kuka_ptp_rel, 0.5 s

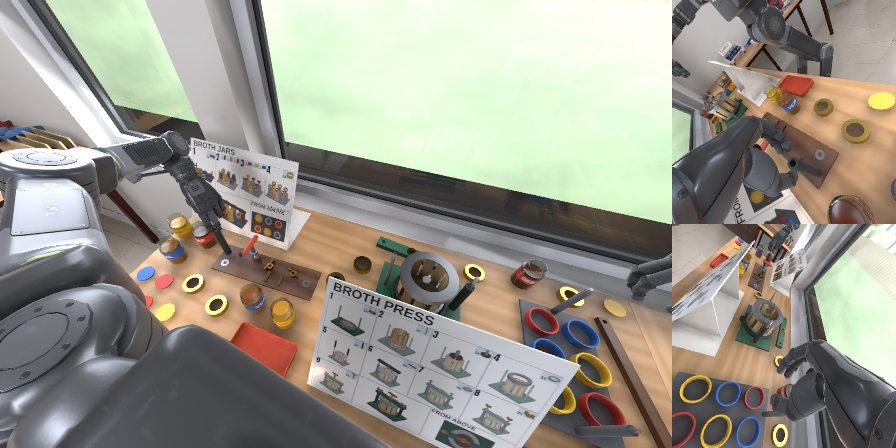R joints 103 65 -107 76 132 -74 -74, 473 -374 293, 0 0 -100, 21 98 0, 31, tips 15 23 124, 23 69 125, 7 70 125, -10 40 66, -21 39 59. L joints 84 74 -111 50 132 -96 -139, 314 584 158, 0 0 -100, 32 95 0, 32, tips 15 -23 125, 24 -70 126, 7 -71 125, -10 -40 66, -22 -39 59. Torso joints 377. Base. Head 27 48. Camera 62 37 687, 59 30 -75, 46 -89 0

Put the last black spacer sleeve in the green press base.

R: GRIP(30.7)
L: PTP_REL {A1 -1.74, A2 -0.97, A3 0.10, A4 -1.31, A5 0.82, A6 0.79, A7 -1.03}
L: GRIP(32.3)
